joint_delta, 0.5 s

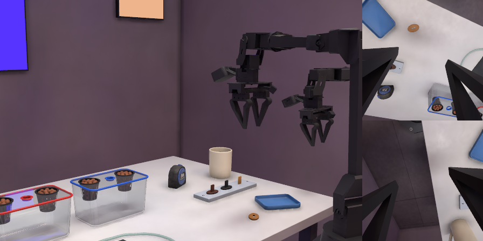R joints 55 35 56 2 91 59, 353 -48 163, -5 -1 -100, 7 100 -1, 66. L joints 28 3 85 -1 93 26, 390 300 259, -2 3 -100, 3 100 3, 61. Camera -175 1280 446, 62 -77 -16, -78 -63 1

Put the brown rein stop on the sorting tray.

R500500500500499500500 L499580445498458481499
